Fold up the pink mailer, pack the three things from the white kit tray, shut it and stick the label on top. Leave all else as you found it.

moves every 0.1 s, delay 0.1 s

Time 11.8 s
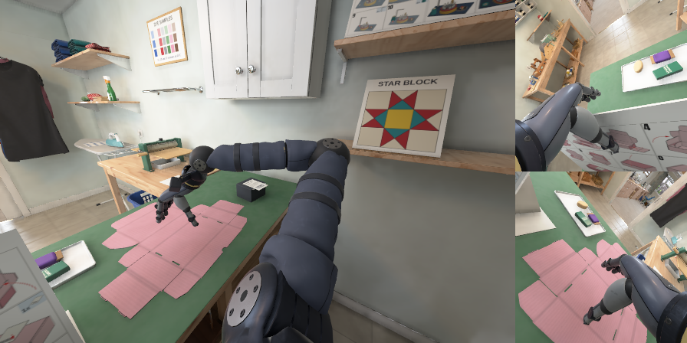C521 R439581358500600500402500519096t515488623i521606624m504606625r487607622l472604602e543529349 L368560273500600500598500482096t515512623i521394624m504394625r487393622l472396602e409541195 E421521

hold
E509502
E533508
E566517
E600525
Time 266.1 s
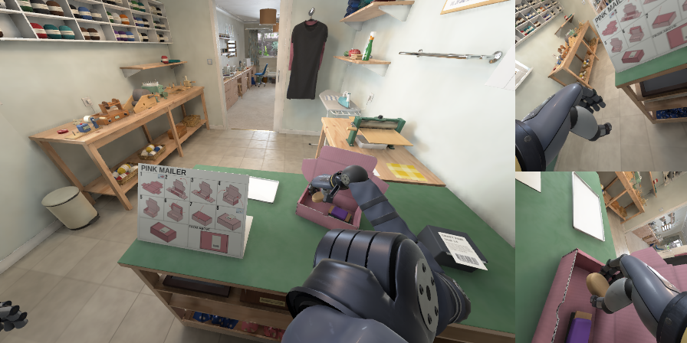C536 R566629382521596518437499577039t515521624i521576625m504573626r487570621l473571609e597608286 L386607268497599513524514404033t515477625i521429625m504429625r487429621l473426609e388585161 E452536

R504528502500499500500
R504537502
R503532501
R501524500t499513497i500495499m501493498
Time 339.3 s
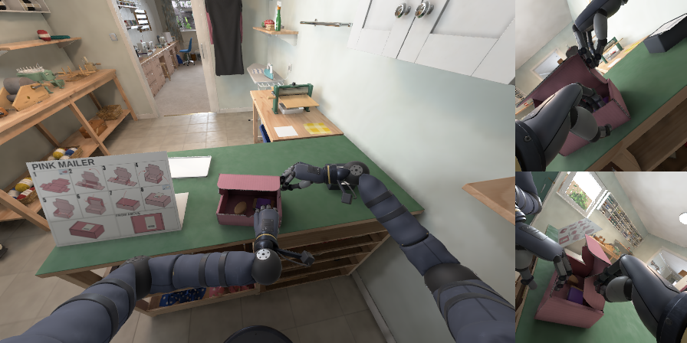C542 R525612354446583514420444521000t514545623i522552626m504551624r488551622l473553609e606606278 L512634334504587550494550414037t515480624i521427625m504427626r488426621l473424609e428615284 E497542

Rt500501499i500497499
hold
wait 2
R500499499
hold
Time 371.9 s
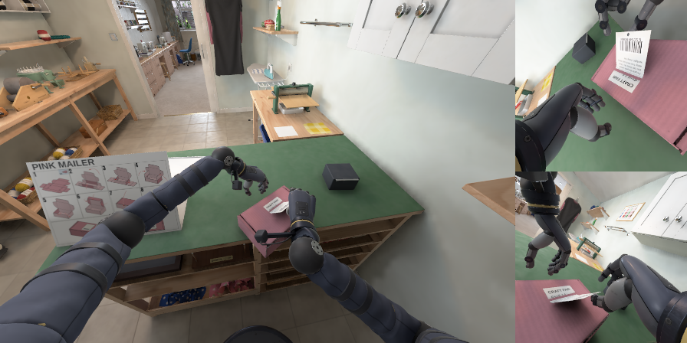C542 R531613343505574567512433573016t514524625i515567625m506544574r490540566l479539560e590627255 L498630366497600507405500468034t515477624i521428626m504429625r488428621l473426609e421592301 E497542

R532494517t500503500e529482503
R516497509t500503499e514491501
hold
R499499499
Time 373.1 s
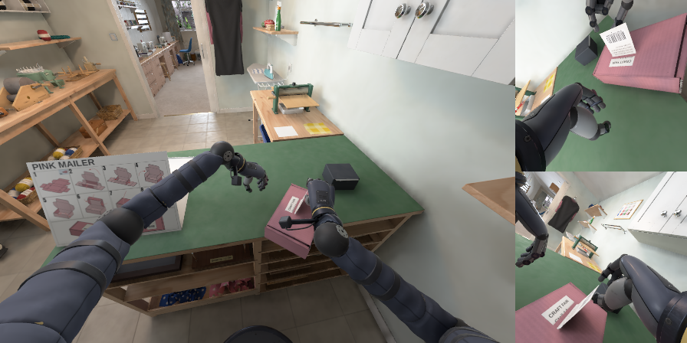C542 R544610349505574567512433573013t515527624i515567625m506544574r490540566l479539560e601621256 L498625366497600507405500468027t515474624i521431625m504432625r488431621l473429609e421589302 E497542

L507495493501500494500t500497500i500504500m500505500r500505500l500505500
Rt500499500 L514498487502499489500e492512491
L520499483503498485500t500498501i500504500m500505500r500504500l500505500e491518487
L525499480503498482500i500504500
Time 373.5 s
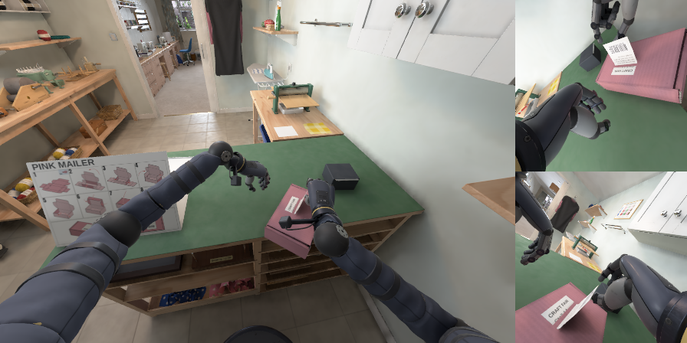C542 R544610349505574567512433573013t515527624i515567625m506544574r490540566l479539560e601621256 L502622363507599508406509468019t515470624i521435625m504436625r488437621l473435610e419592300 E497542

L528499480504498481500t500497500i500504500m500505500r500504500l500503500
Rt500499500 L530501481504498481500t500496500i500504500r500503500
Rt500498500 L532502483505497481500t500495500i500504500m500505500r500505500l500506500
L536507488506496482500i500504500m500505500r500505500
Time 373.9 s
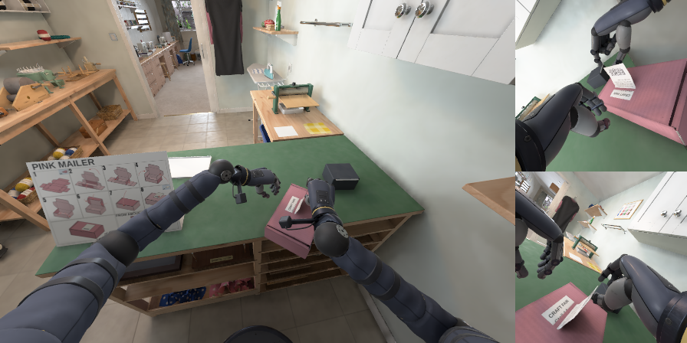C542 R544610349505574567512433573014t515527624i515567625m506544574r490540566l479539560e601621256 L517621354535592515414538466010t515466624i521441625m504442625r488442621l473439610e419605291 E497542

L539513493506495484500t500495500i500504500m500505500r500505500l500506500
L534516498505496490500t499495500i500504500m500505500r500505500l500505500
L525516499503497495500t499495500i500504500
L513514500t500495500i500505500
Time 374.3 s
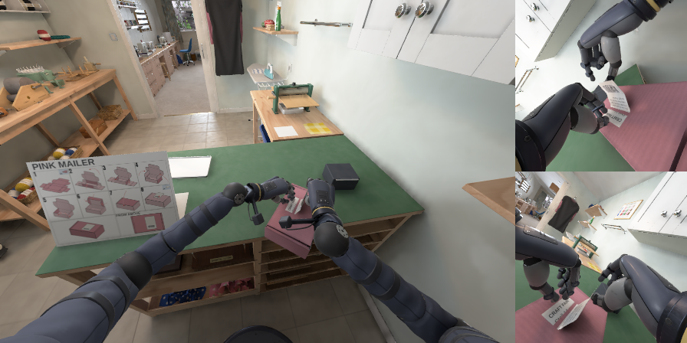C542 R544610349505574567512433573015t515526624i515567625m506544574r490540566l479539560e601621256 L531625352551583524425556465001t515462624i521445625m504447625r488447622l473445610e426613286 E497542

L503513500t501494498i500503499m500502499
L499510500t502485493i500510496m500506497
Rt501501500 Lt504474486i499518492m500510495
L500506500t505469481i498522489m501512494
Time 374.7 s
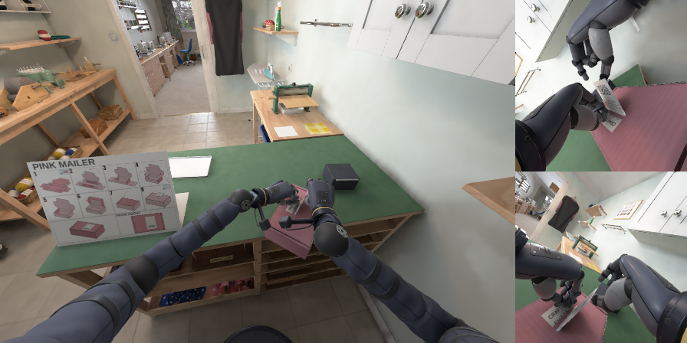C542 R544610349506574567512433573016t514524624i515567625m506544574r490540566l479539560e601621256 L534629352552581525427558465000t515453622i522445626m504449625r488449622l473448610e429615285 E497542

Rt502502500 Lt504474484i496519491m501510495r500504500l500503500
R500499500 Lt502489493i496508496m501507497l500504500
R501496500t501503500 Lt501498499i499504499m499505499
R502493499 Lt500506502i500500501m500502500
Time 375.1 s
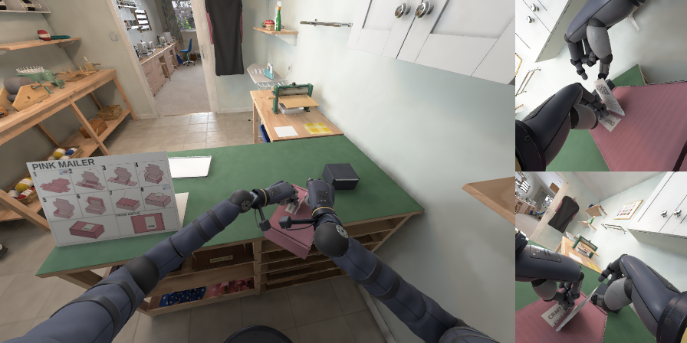C542 R544610349505574567512433573016t516525625i515567625m506544574r490540566l479539560e601621256 L534629352552581526427558465000t514443618i522452623m504451624r487452622l473450610e429615285 E497542

R502491498 Lt499512504i500497503m500500501
R502491498t500506499 Lt499511503
R501493499 Li500497501
Rt499502499 Lt498510503i501497501
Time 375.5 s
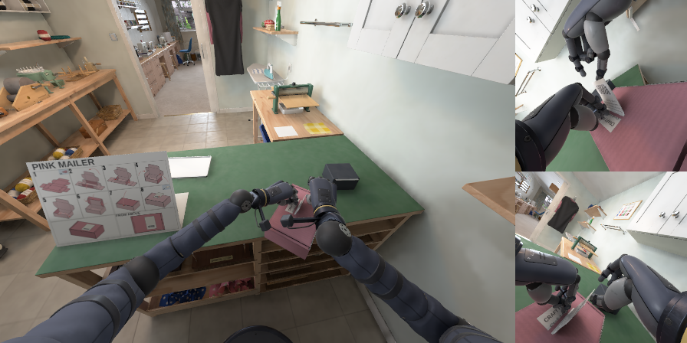C542 R545607349506574567512433573015t516525625i515567625m506544574r490540566l479539560e601620257 L534629352552581526427558465000t514446618i523450625m503451625r488453622l473451610e429615284 E497542

Rt500499500 Lt498510502
Rt500498500
R500501500t500499500 Lt497510502i501496501
hold
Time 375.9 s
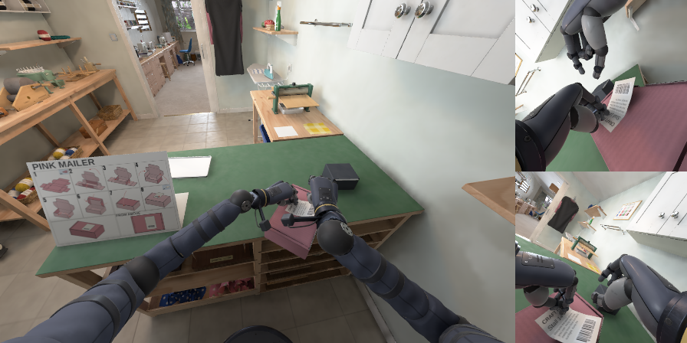C542 R545607349505574567512433573014t515527624i515567625m506544574r490540566l479539560e601620257 L534629352552581526427558465000t514447617i523451625m504451625r488453622l473451610e429615285 E497542

Li502495502
Lt496510503
R506498504 L497504503i502495502
R517493510 L495504508t496509502
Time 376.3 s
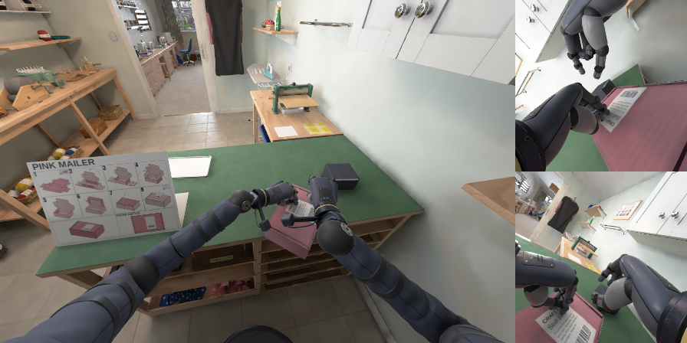C542 R545607348505574567512433573014t515527624i515567625m506544574r490540566l479539560e602620257 L534629352552581526427558465000t514448616i524450626m504451625r488453622l473451610e429615285 E497542

R525490515 L493504512i501498500
R528491517 L493505514
R528492518e523479501 L493505514
R529493518e522479501 L493504513i499500500
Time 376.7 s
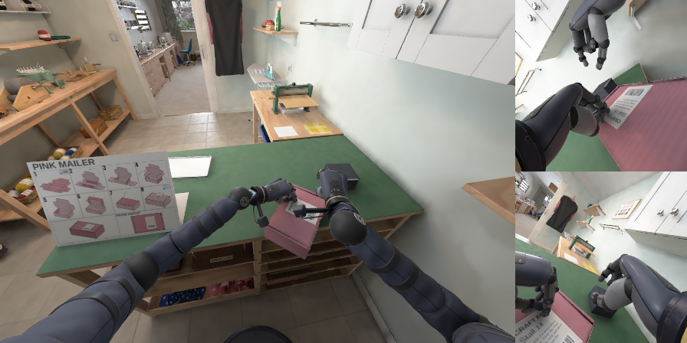C542 R555603355505574567512433573014t515527624i515567625m506544574r490540566l479539560e611613258 L532629356552581526427558465000t515451616i526446626m504453624r488453622l473451610e429613287 E497542

R529494519 L493505513t495506503i498501500m500499501
R528496519 L493505513i498502500
R521496515 L493505512i498502500
R510498508
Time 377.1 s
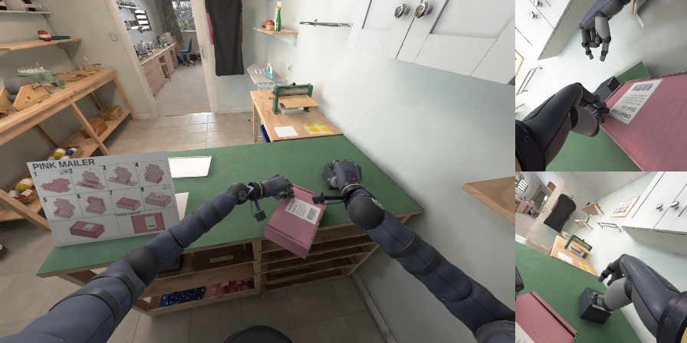C542 R566601362505574567512433573014t515527624i515567625m506544574r490540566l479539560e616607258 L531629361552581526427558465000t515452617i524446627m504453624r488453622l473451610e429612289 E497542

Li499503499
Li499503499
hold
R500501501
hold
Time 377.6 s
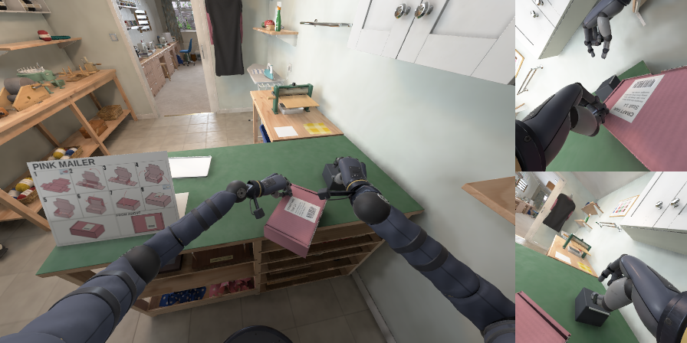C542 R569600363505574567512433573014t515527624i515567625m506544574r490540566l479539560e618606258 L530629362552581526427558465000t515452617i523447626m504453624r488453622l473451610e429611290 E497542

R500502502
hold
hold
hold
R506515487500496499500t500503499i500497499l500500499 L498496501t495506502i501500500m500498501r500499500l499499500
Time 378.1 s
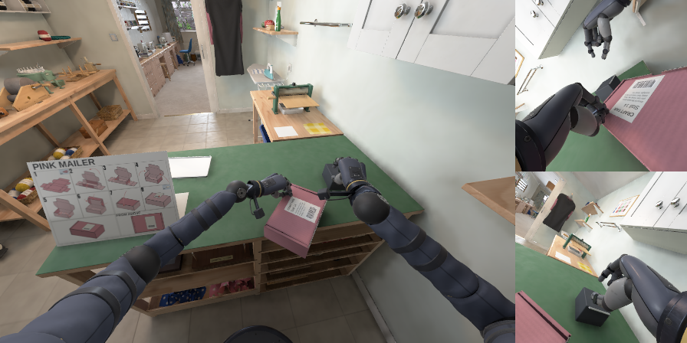C542 R569600363505574567512433573014t515527624i515567625m506544574r490540566l479539560e618606258 L530629362552581526427558465000t515452617i523447626m504453624r488453622l473451610e429611289 E497542

R512530472499492498500t500507498i501492498m500500499r500500499l500501498 L498486501t495510502i500498500m500494501r500494500l500497499
R512536464499491497500t500502500i500497500m500500501r499500500l501500500 L499478501t495513503i500492502m499489502r500489501l499490500
R508534464500491498500t500509498i501491498m500500498r500500499l501500499e514483454 L498477500499500501500t495515503i500494500m500489501r500488500l499488500
R502536468500491498500t500497501i500502501m500500501r500500501l500500501e506491458 L494479501498499503500t497513503i500493500m500489501r500490500
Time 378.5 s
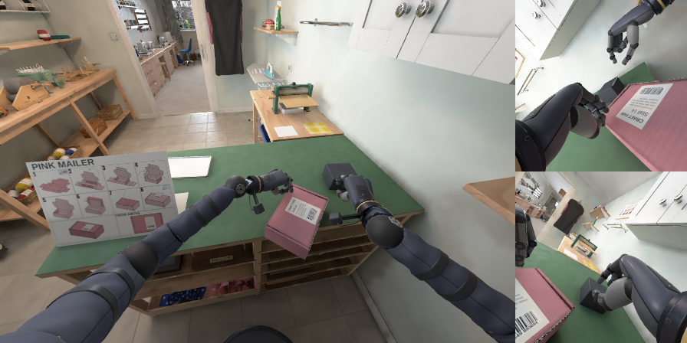C542 R572612352501574567503433574007t515531623i516562625m506544574r490540565l479539559e624601243 L529623362551582525426557464002t512461619i524442628m504446625r488445622l472446609e428609291 E497542

R498538472500492499500t500509498i501491497m500500499r500500499l500500499e497501461 L489481503498497504500t501507502i499496499l501493500
R494541473500493500500t499497502i499502502m500500502r500500501l500500501e487512463 L484481505497496506500t502505502i499495499m500494500r500495500l500493500
R489541473500494500500t500502500i500498500m500500501e480518463 L479482505495495509500t502504502i498496499m500495500r500495500l500493500
R484536471500494500500t501511497i501490497m500500498r500500498l500500498 L474481506494493512500t502504502i499496499m500495500l500494500
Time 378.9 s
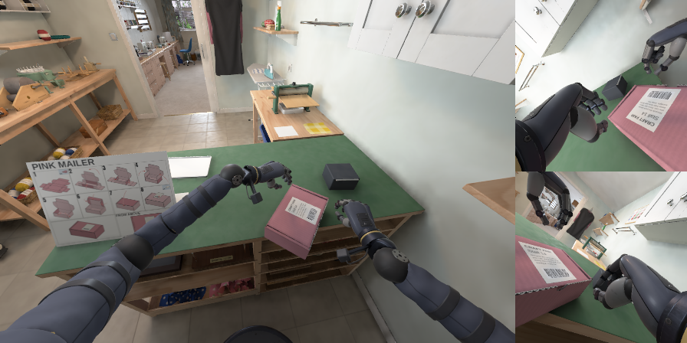C542 R570631338493574567493433574003t515533624i516559625m506544574r490540566l479539559e621603222 L523614363542588523423548457020t512471622i522436626m504437625r488436622l472434609e424603294 E497542

R481527469500494500500t500502500i500498500m500499500r500500501l501500500 L470483507493492513500t502504501i499495500m500495500r500495500l500495500
R477518467500494500500t501508498i501493498m500500498r500500498l500500499 L468485508492492514500
R474511466500494500500t500493502i499508502m500500502r500500502l500500502 L467487508492492515500t501503501i500496500m500497500r500496500l500497500
R476507471500495500500r500500501l500500501 L467488508492491515500m500498500
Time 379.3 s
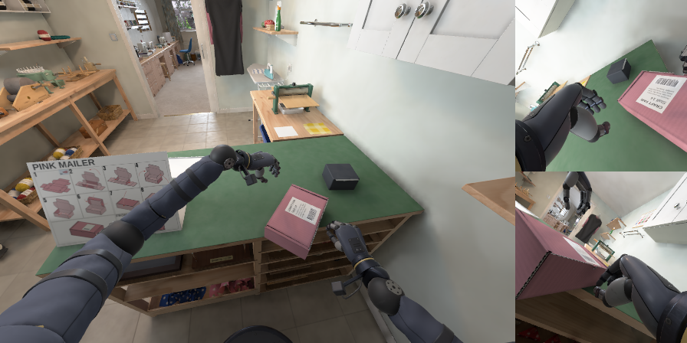C542 R562639326488574566487433573000t516540622i517553623m506543573r490540565l479539559e613607210 L511609366524595518422530446028t514475623i521432626m504432625r488431622l472429609e421596298 E497542

R480504479500497500500t499494502i499507502 L467489509492491515500t501503501i500497500m500497500r500497500l500497500
R483502490e496502496 L467491509492491515500t501501501
R486500498e501503506 L469492509492492514500i499499500
R492500501e502502506 L481496506495495509500
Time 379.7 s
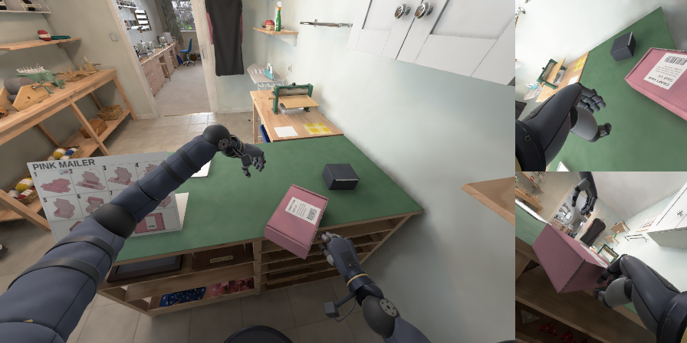C542 R553641318486574566484433572004t515533624i516560625m506544575r490540566l479539560e608609203 L494604370498600506427503432034t515478624i521429626m504429625r487428622l472426609e418584304 E497542

Re501501502 L494498502
L500500499500500501500
hold
hold
